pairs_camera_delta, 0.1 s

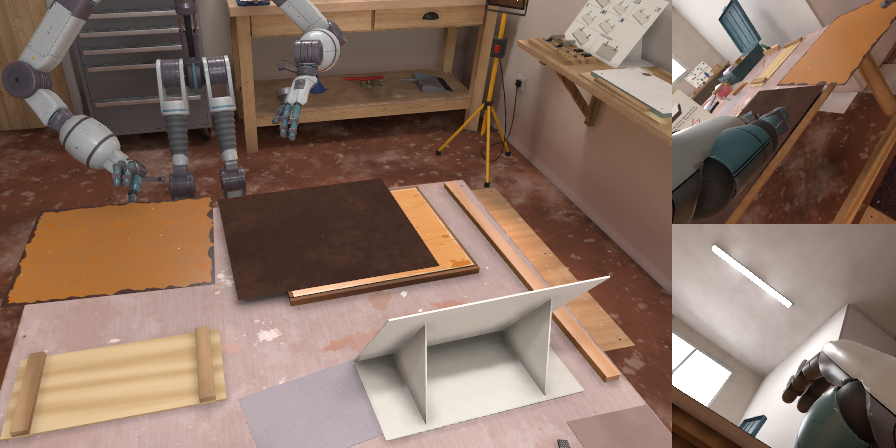R -612 -83 1681, 18 74 -65, 7 -67 -74, 91, tips 22 3 153, 29 114 155, 6 114 154. L -116 -299 1841, 8 89 44, 22 -45 87, 35, tips 72 -128 92, 37 -177 119, 7 -189 126. Base. Camera 1678, 2 -82 -57

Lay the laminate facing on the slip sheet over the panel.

R: position x=+2 y=+8 z=-10 rotation rx=-0.6 ry=+0.1 rz=-0.1 grip=-14 thumb thumb_x=+0 thumb_y=+7 thumb_z=+0 index index_x=+0 index_y=-10 index_z=+0 middle middle_x=+0 middle_y=-11 middle_z=+1 | L: position x=+0 y=+0 z=+0 grip=-1 thumb thumb_x=+0 thumb_y=+0 thumb_z=+0 index index_x=+0 index_y=+0 index_z=+0 middle middle_x=+0 middle_y=+0 middle_z=+0 | base forward=+0 left=+0 turn_left=+0.0
